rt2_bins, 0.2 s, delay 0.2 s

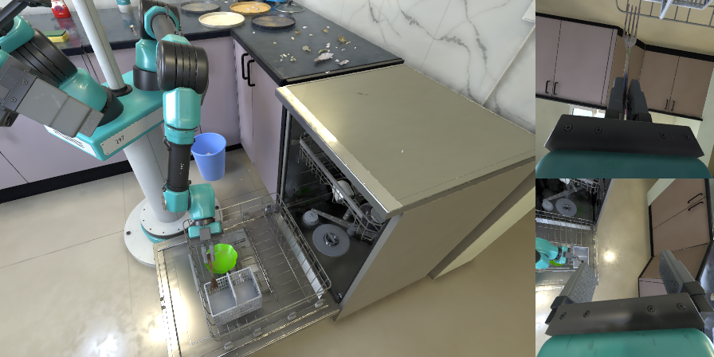R 538 -383 935, 69 37 -62, 72 -42 55, 94. L 541 -255 369, 55 -57 -61, 70 71 -3, 9. Camera 881 -514 1128, -34 61 -72, 86 50 2

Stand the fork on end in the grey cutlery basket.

0 128 128 128 128 128 128 0 125 130 104 132 127 126 255
